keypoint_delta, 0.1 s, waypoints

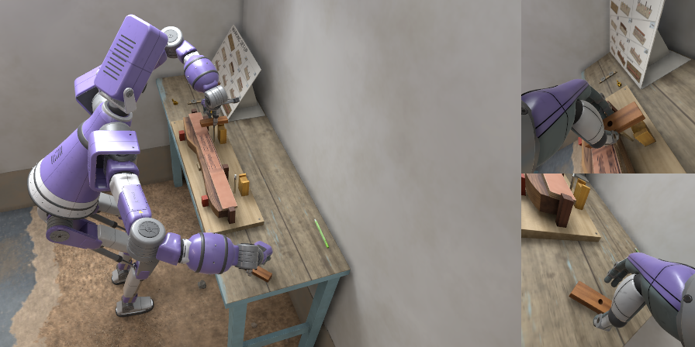R 77 1281 817, 0 100 1, 51 0 86, 62, tips 15 8 124, 24 85 125, 6 85 125, -10 40 66. L -113 1182 1453, 3 100 1, 35 0 -94, 24, tips 14 -25 124, 23 -64 126, 6 -65 125, -10 -43 56. Base. Camera 2107, 5 72 70, 100 -7 0

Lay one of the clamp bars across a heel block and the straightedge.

R501499500498500496502500504m500501500r500500500 L500504500495499513505499487t502476493i498514496m499510496r500500500
